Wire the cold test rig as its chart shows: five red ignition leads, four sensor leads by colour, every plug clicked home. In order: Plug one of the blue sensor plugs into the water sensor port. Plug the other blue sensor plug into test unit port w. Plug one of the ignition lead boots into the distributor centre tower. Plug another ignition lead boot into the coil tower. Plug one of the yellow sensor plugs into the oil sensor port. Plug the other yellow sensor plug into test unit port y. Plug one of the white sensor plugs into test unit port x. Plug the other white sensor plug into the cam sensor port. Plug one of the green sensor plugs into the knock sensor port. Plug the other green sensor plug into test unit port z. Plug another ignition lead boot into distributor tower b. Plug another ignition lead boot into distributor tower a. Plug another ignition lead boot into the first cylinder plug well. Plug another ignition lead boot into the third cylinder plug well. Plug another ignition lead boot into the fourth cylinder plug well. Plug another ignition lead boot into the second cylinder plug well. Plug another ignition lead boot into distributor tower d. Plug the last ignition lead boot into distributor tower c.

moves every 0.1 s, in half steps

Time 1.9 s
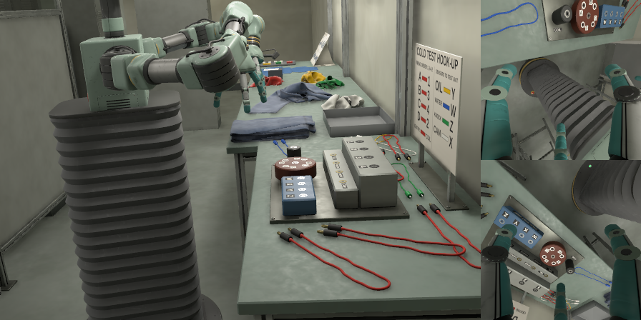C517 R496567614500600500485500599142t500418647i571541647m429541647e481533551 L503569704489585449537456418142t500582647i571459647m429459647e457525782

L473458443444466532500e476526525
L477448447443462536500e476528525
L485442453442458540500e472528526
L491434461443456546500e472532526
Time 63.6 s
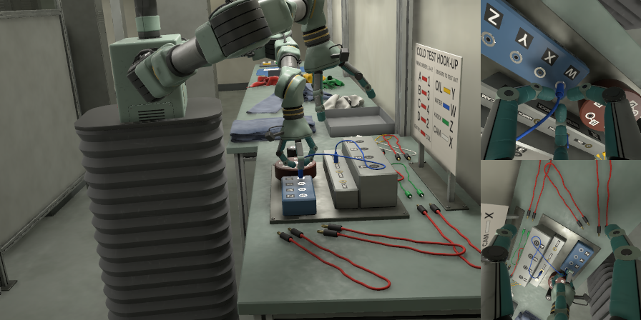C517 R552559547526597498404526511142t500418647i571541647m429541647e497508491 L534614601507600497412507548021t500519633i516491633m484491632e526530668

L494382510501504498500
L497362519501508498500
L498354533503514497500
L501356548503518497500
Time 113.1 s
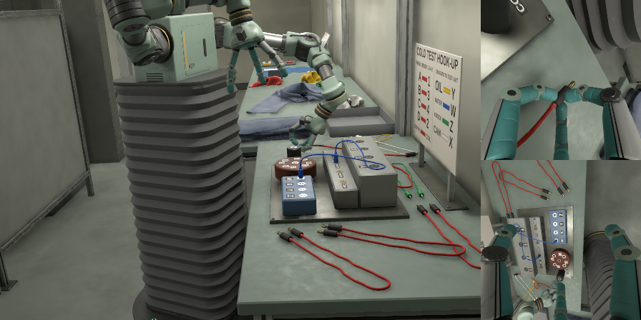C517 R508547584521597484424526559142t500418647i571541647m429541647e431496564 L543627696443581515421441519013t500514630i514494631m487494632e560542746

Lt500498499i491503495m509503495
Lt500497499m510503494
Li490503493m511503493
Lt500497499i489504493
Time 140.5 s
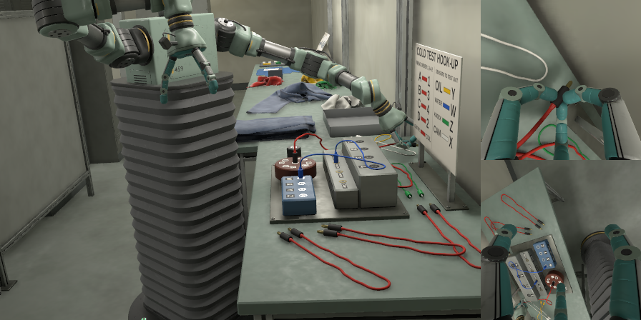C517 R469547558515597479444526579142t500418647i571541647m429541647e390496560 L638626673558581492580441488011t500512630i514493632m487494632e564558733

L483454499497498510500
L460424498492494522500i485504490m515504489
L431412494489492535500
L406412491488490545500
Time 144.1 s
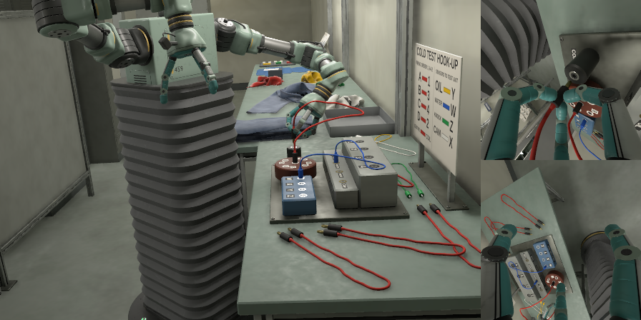C517 R469547558515597479444526579142t500418647i571541647m429541647e390496560 L537605661437575477570567525012t500513631i514493632m488494632e564551744

Li484502490
hold
hold
hold
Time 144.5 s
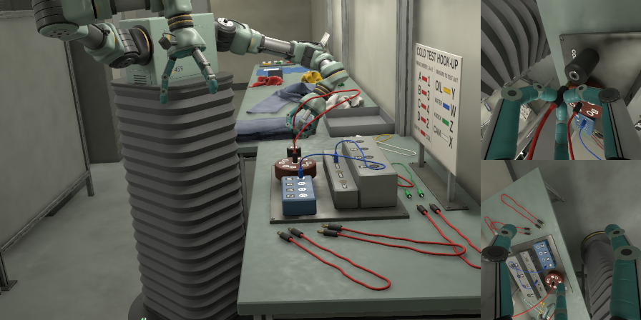C517 R469547558515597479444526579142t500418647i571541647m429541647e390496560 L537605661437575477570567525012t500513631i514493632m488494632e564551744

hold
hold
hold
L499504510501500496500
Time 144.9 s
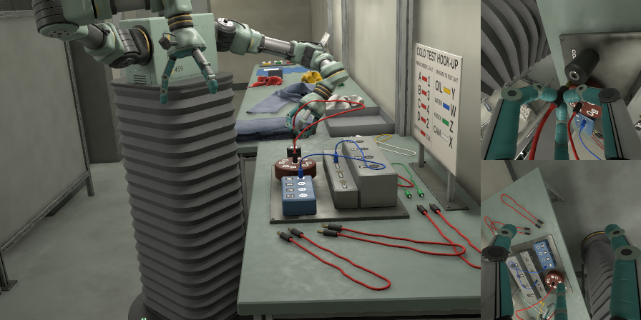C517 R469547558515597479444526579142t500418647i571541647m429541647e390496560 L537605661437575477570567525012t500513631i514493632m488494632e564551744

L500508516504500493500
L498514514504500493500
L496512505502500494500
L494512498
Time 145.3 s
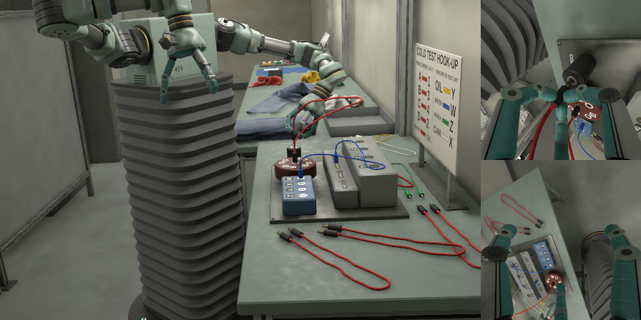C517 R469547558515597479444526579142t500418647i571541647m429541647e390496560 L537607663440577478572564526012t500513631i514493632m488494632e564551745

L492508494
L495508496
L496508499
L499510502
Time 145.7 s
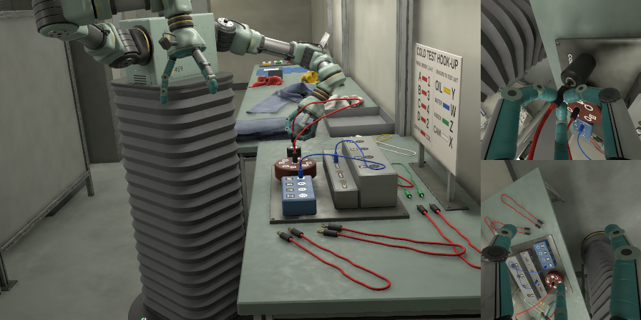C517 R469547558515597479444526579142t500418647i571541647m429541647e390496560 L536609662440577479573563526012t500513631i514493632m488494632e564552744

L497510503500500497500
L500508503505500488500
L499504504508500478500m516503488
L502500504510500469500
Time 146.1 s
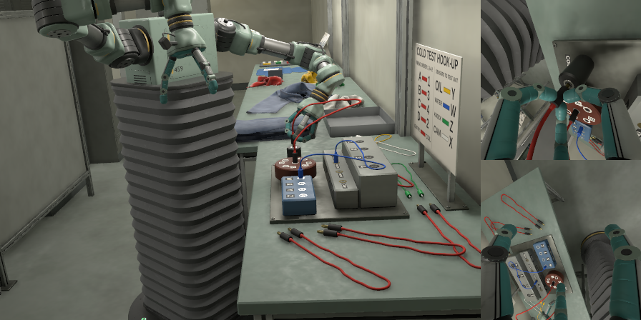C517 R469547558515597479444526579142t500418647i571541647m429541647e390496560 L536610662444580480575560527012t500513632i514493632m487493632e564552744

L500500506513500463500t500495495i488506491m512506491
L503500505513500463500
L502500504514500462500
L502500504513500463500t500498499
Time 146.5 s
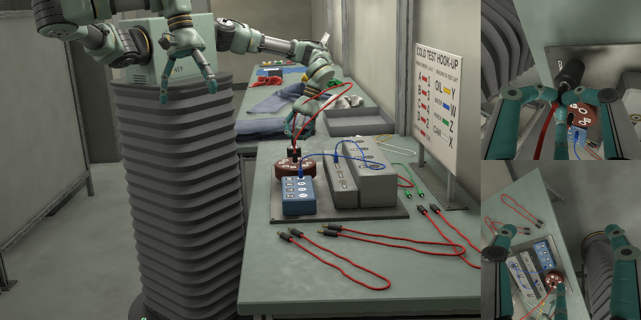C517 R469547558515597479444526579142t500418647i571541647m429541647e390496560 L537611662460591486585542531010t500510629i514494632m487494632e566550741

L500500506513500463500i487505492
L503502505509500474500
L503502505
L503502505
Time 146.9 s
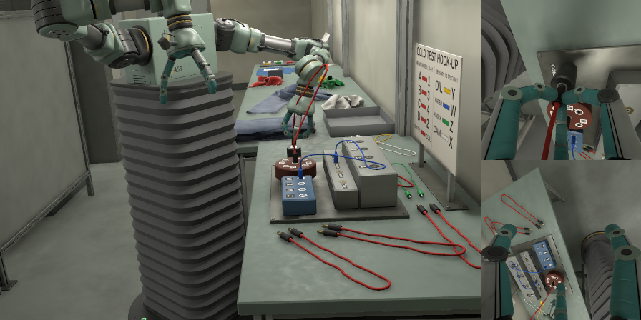C517 R468547557515597479444526579142t500418647i571541647m429541647e390496560 L537611663475596491591527533010t500510629i514494632m487494632e567548737

hold
Li487504492
hold
hold
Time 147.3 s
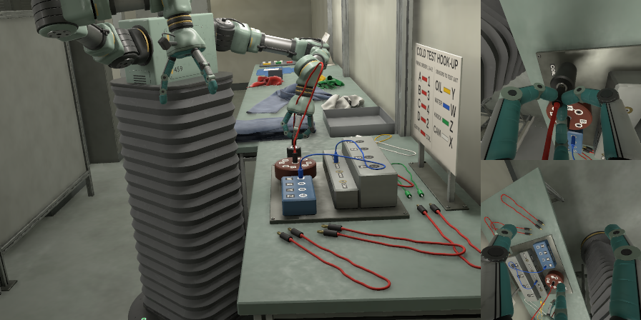C517 R469547557515597479444526579142t500418647i571541647m429541647e390496560 L537611663475597491591526533010t500510629i514494632m487494632e567548737

hold
hold
Lm513505492
hold
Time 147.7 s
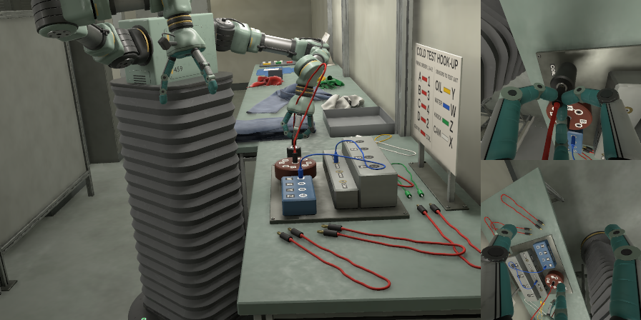C517 R469547557515597479444526579142t500418647i571541647m429541647e390496560 L537611663476597491591526533010t500510629i514494632m487494632e567548737

hold
hold
hold
hold
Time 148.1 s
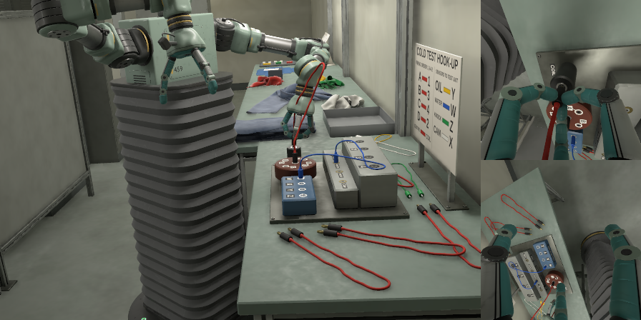C517 R469547557515597479444526579142t500418647i571541647m429541647e390496560 L537611663476597491591526533010t500510629i514494632m487494632e567548737

hold
L502502504504500493500t500499499i493502496m507503496
L499502504506500484500t500501500i499500500m501500500
L493500502508500478500t500502500i501499500m499499500
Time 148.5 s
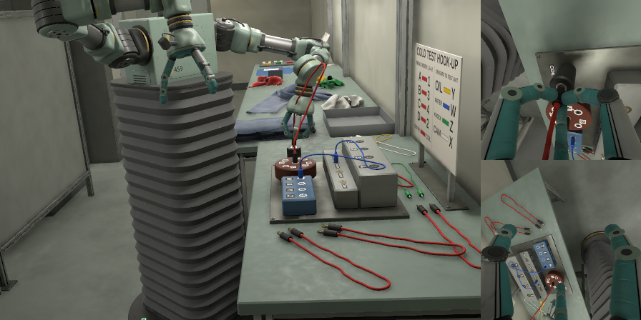C517 R469547558515597479444526579142t500418647i571541647m429541647e390496560 L537611663478597492592523533011t500510629i514494632m487494632e567548736

L487498500509500477500t500503500i502499500m498499500
L484496497508500478500t500503500i503499500m498499500
L483494496506502481500i502499500
L486496498503500487500i501500500
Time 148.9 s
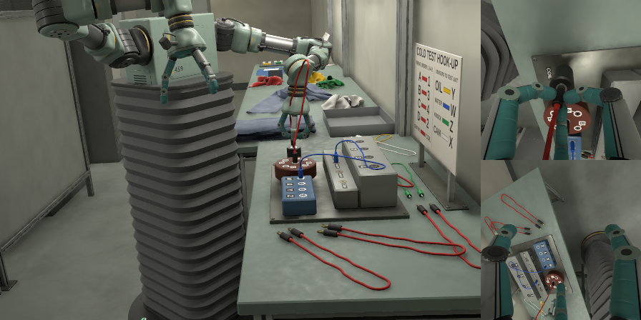C517 R469547558515597479444526579142t500418647i571541647m429541647e390496560 L536611663489599496593511534016t500513629i517493632m484493632e568547730

Li499500500
L496498502t500501501i499500500
Lt500504504i496500501m504501501
L500498503t500503503i496500500
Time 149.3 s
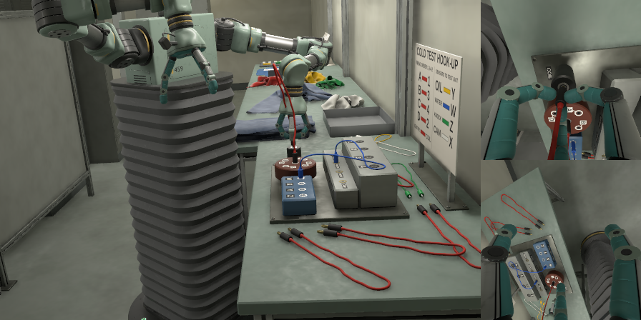C517 R469547558515597479444526579142t500418647i571541647m429541647e390496560 L535611662493600497594507534017t500515630i516493632m485492632e568546728

Li495501500m505501500
Li495502500m500499499
Li498501500
Lt500493496i492505493m510506493
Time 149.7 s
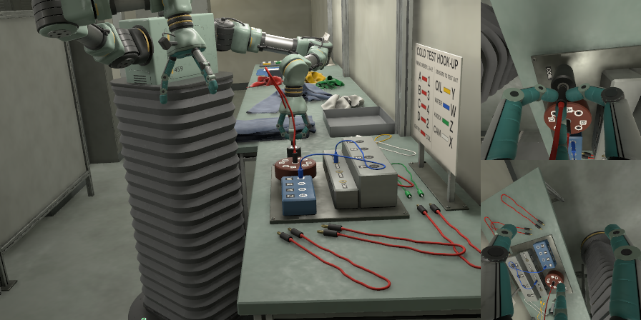C517 R469547558515597479444526579142t500418647i571541647m429541647e390496560 L535611662493600497594507534014t500517632i512493633m486492633e568546728

Lt500486491i484509485m520511484
Lt500485489i481510482m522512481
L499496502i482510484m521512482
L500496503
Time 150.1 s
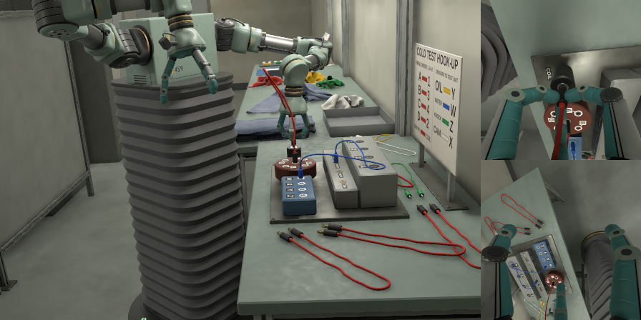C517 R469547558515597479444526579142t500418647i571541647m429541647e390496560 L535611662493600497594507534010t500515631i510495631m488493632e568546728

L502498504t500485490
L503502503t500485489i481510483m522512481
L503506503
L502512504t500484488i481511482m523513479
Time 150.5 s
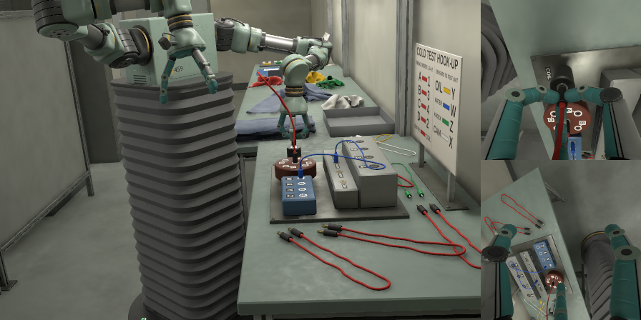C517 R469547558515597479444526579142t500418647i571541647m429541647e390496560 L536611662493600497594507534010t500515631i510494631m488493632e568546728

L502518504t500483487i480512480m524513477
L502520504i480512481m524513478
L500524503
L503522503
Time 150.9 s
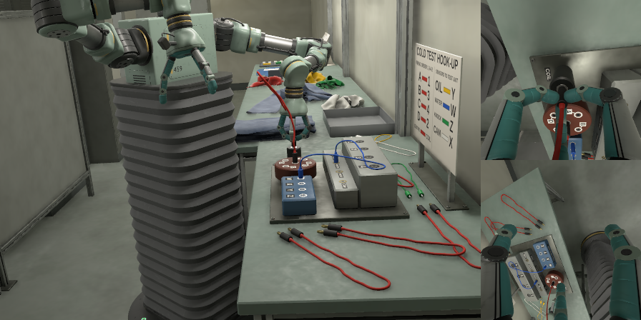C517 R468547558515597479444526579142t500418647i571541647m429541647e390496560 L536612662494600497594507534010t500514631i509494631m488493632e568547729

L505520504
L505516504
L503514503
L502508504503500500500
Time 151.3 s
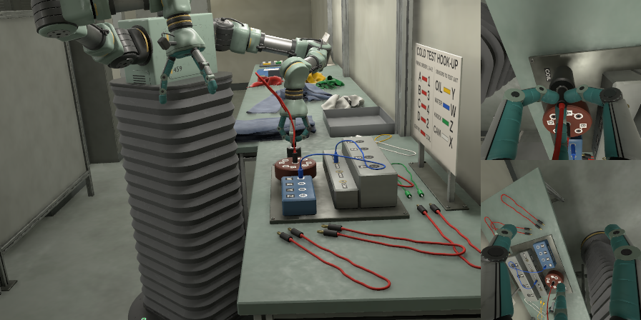C517 R468547558515597479444526579142t500418647i571541647m429541647e390496560 L536613662494600497594507534010t500514631i510494630m488493631e568548729

L502502504
L502498504
L502496504
L502494504
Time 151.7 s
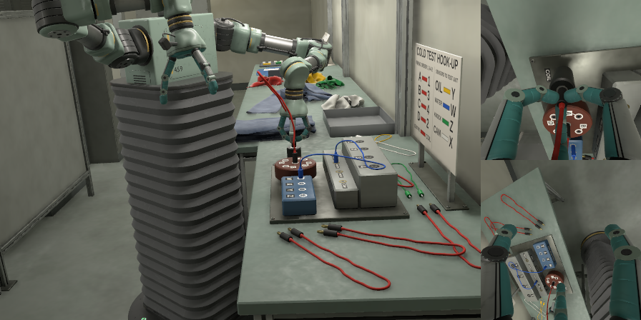C517 R469547557515597479444526579142t500418647i571541647m429541647e390496560 L536613662493600498594507534010t500514631i509494631m488493632e568547728

hold
Li480512479
hold
hold
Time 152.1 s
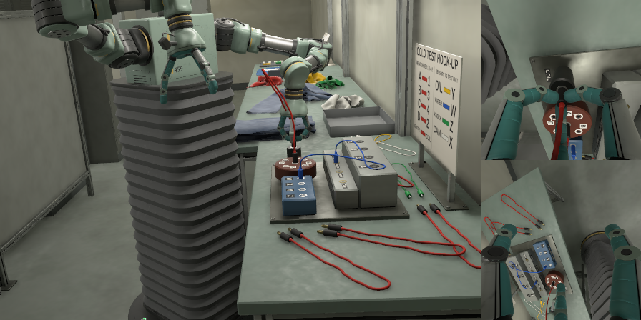C517 R469547557515597479444526579142t500418647i571541647m429541647e390496560 L536613663493600498594507534010t500514631i509494631m488493632e568547728

hold
hold
hold
hold
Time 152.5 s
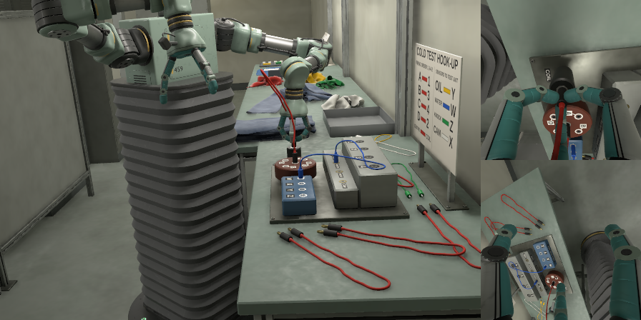C517 R469547557515597479444526579142t500418647i571541647m429541647e390496560 L536613663493600498594507534010t500514631i509494631m488493632e568547728

hold
hold
hold
hold
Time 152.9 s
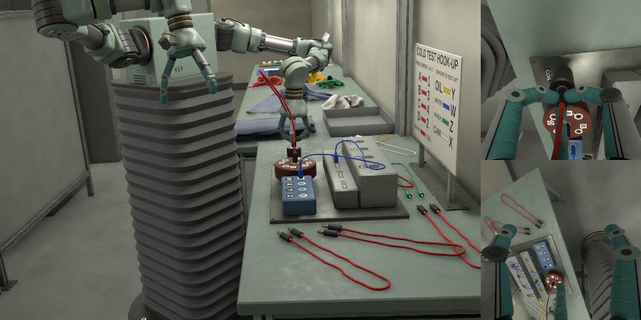C517 R469547557515597479444526579142t500418647i571541647m429541647e390496560 L536613663493600498594507534010t500514631i509494631m488493632e568547728

hold
hold
hold
hold
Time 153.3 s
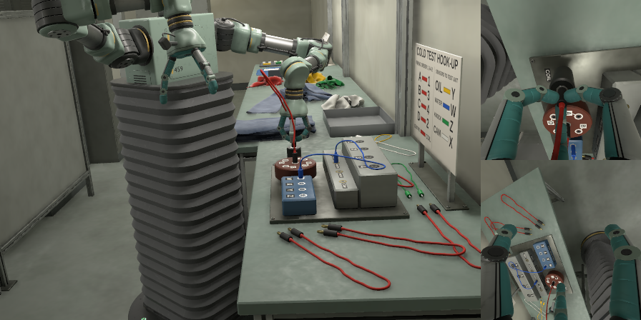C517 R469547557515597479444526579142t500418647i571541647m429541647e390496560 L536613663493600498594507534010t500514631i509494631m488493632e568547728

hold
hold
hold
hold
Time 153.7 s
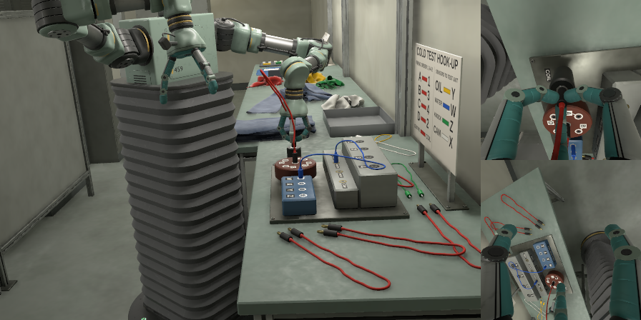C517 R469547557515597479444526579142t500418647i571541647m429541647e390496560 L536613663493600498594507534010t500514631i509494631m488493632e568547728

hold
hold
hold
hold
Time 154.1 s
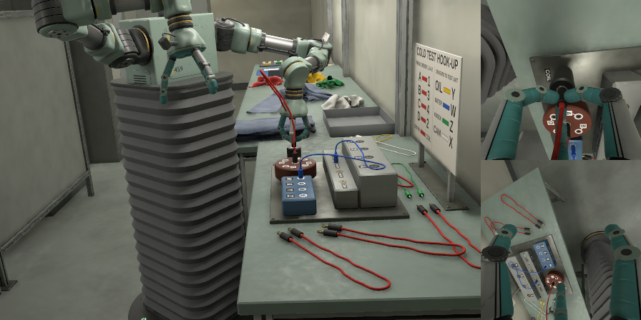C517 R469547557515597479444526579142t500418647i571541647m429541647e390496560 L536613663493600498594507534010t500514631i509494631m488493632e568547728

hold
hold
hold
hold
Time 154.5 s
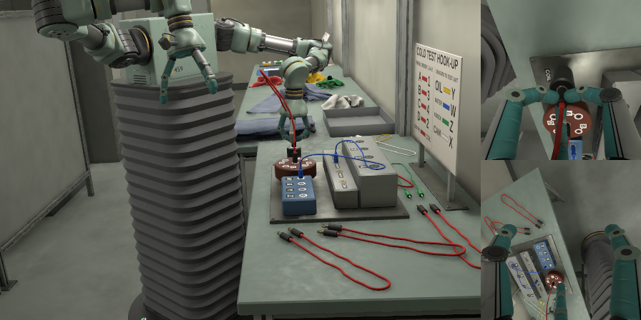C517 R469547557515597479444526579142t500418647i571541647m429541647e390496560 L536613663493600498594507534010t500514631i509494631m488493632e568547728

hold
hold
hold
hold
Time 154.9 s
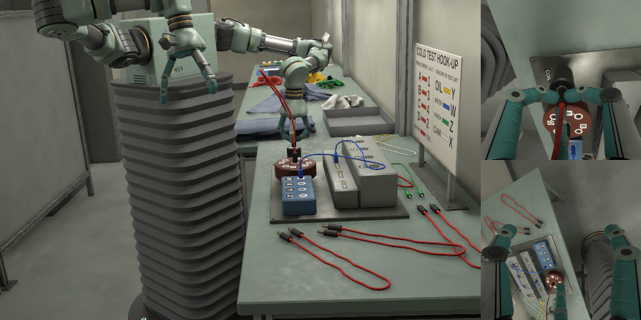C517 R469547557515597479444526579142t500418647i571541647m429541647e390496560 L536613663493600498594507534010t500514631i509494631m488493632e568547728

hold
hold
hold
hold
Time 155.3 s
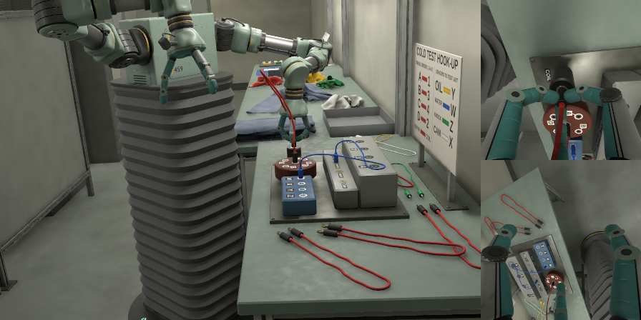C517 R469547557515597479444526579142t500418647i571541647m429541647e390496560 L536613663493600498594507534010t500514631i509494631m488493632e568547728

hold
hold
hold
hold
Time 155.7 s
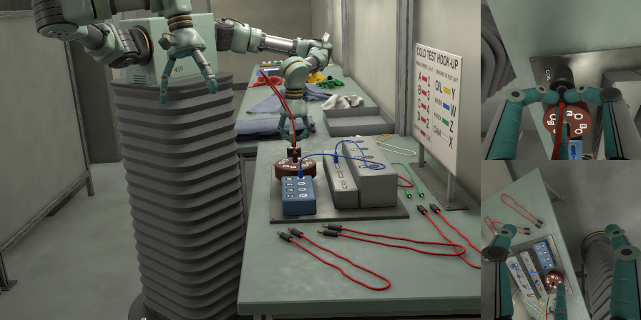C517 R469547557515597479444526579142t500418647i571541647m429541647e390496560 L536613663493600498594507534010t500514631i509494631m488493632e568547728

hold
hold
hold
hold
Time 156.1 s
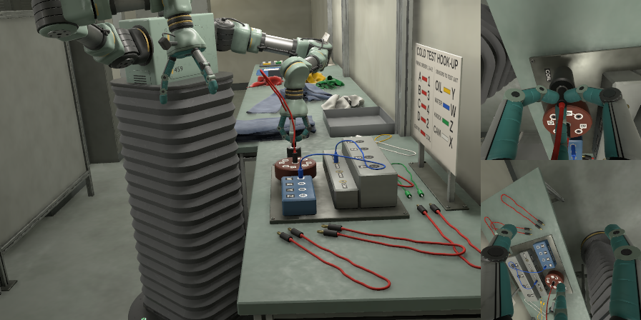C517 R469547557515597479444526579142t500418647i571541647m429541647e390496560 L536613663493600498594507534010t500514631i509494631m488493632e568547728

hold
hold
hold
hold
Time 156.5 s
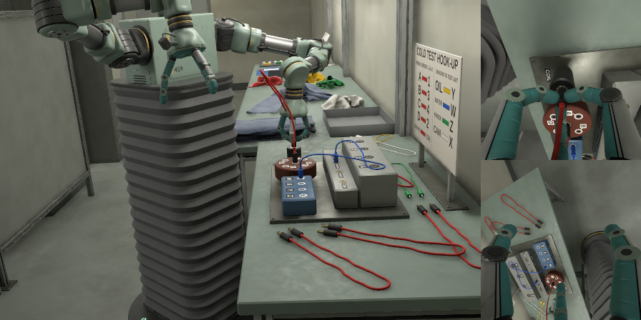C517 R469547557515597479444526579142t500418647i571541647m429541647e390496560 L536613663493600498594507534010t500514631i509494631m488493632e568547728

hold
hold
hold
hold
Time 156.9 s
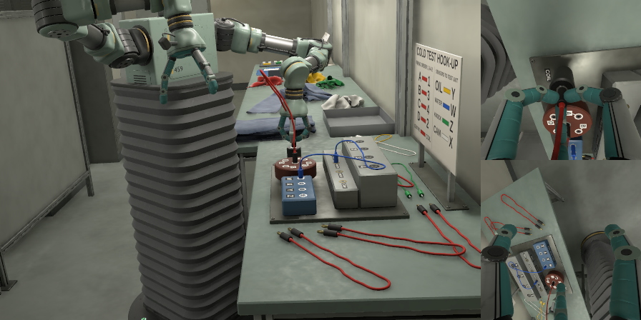C517 R469547557515597479444526579142t500418647i571541647m429541647e390496560 L536613663493600498594507534010t500514631i509494631m488493632e568547728

hold
hold
hold
hold
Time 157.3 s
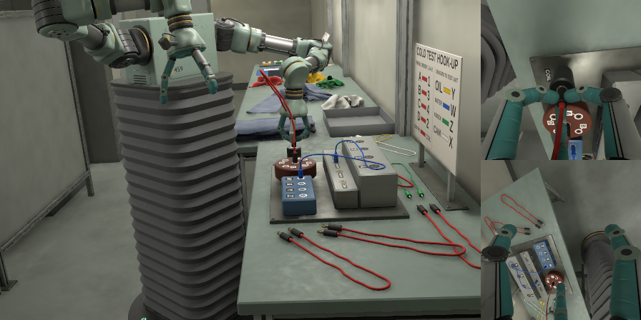C517 R469547557515597479444526579142t500418647i571541647m429541647e390496560 L536613663493600498594507534010t500514631i509494631m488493632e568547728

hold
hold
hold
hold
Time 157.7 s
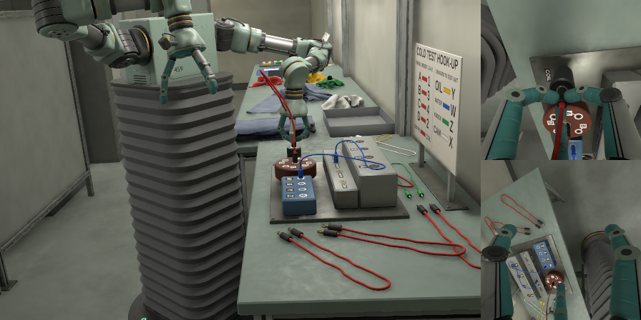C517 R469547557515597479444526579142t500418647i571541647m429541647e390496560 L536613663493600498594507534010t500514631i509494631m488493632e568547728

hold
hold
hold
hold
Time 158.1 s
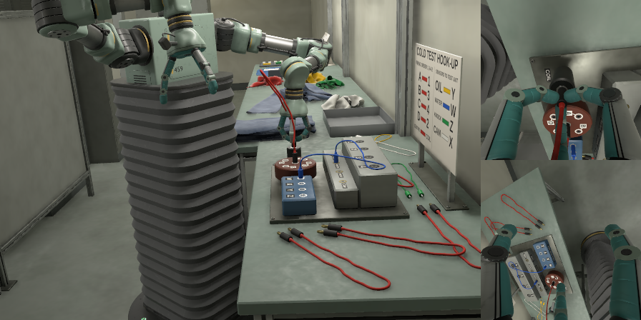C517 R469547557515597479444526579142t500418647i571541647m429541647e390496560 L536613663493600498594507534010t500514631i509494631m488493632e568547728

hold
hold
hold
hold
